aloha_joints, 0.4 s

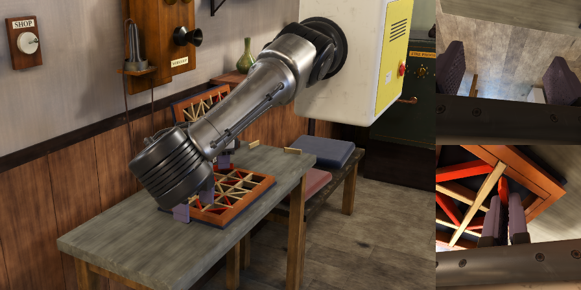R joints 47 33 -79 100 53 -83 20, 441 -132 53, 0 0 -100, 71 -70 0, 7. L joints 20 72 -58 140 51 -82 66, 260 299 139, 0 -1 -100, 1 -100 1, 94. Torso joints 347. Camera -315 1119 668, 49 -80 -35, -85 -53 -1
[0.351, 1.250, -1.006, 2.446, 0.895, -1.426, 1.143, 1.00, 0.829, 0.578, -1.386, 1.744, 0.925, -1.445, 0.357, 0.07, 0.347]

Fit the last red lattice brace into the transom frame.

[0.351, 1.251, -1.006, 2.446, 0.895, -1.426, 1.143, 1.00, 0.824, 0.579, -1.388, 1.737, 0.921, -1.438, 0.353, 0.00, 0.347]
